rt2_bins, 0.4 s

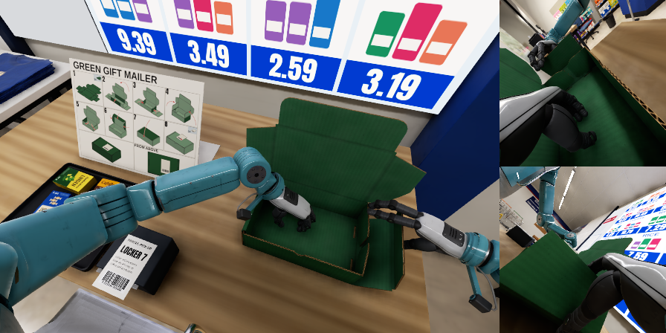R 478 -181 84, 19 71 -68, 17 66 73, 96, tips 15 -15 122, 21 106 124, 4 106 125. L 451 22 17, 0 0 -100, -16 99 0, 33, tips 16 -26 124, 21 -73 125, 4 -74 125. Base. Head 19 50. Camera 145 25 595, 61 21 -77, 33 -94 0

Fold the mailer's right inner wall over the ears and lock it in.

0 128 147 145 138 126 128 0 128 130 129 128 128 128 128 128 128 128 128 128 128 128 128 148 128 128 128 128 128 128 128 128 128 128 128 128 128 128
